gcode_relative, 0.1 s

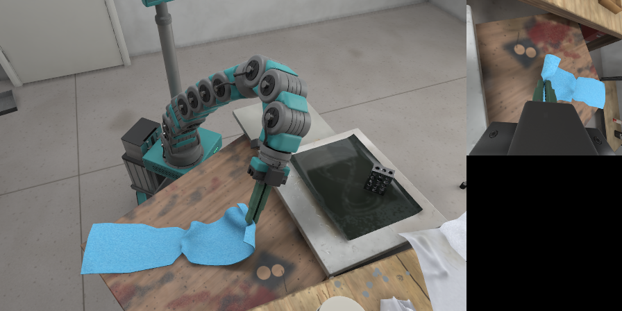R 543 -400 859, -5 -60 -80, -76 -50 42, 3. Camera 682 -770 1508, -30 60 -74, 90 43 -1

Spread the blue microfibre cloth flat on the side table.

G91 G1 X6.1 Y3.7 Z-8.9 A-0.1 B0.7 C-0.1 S0.2
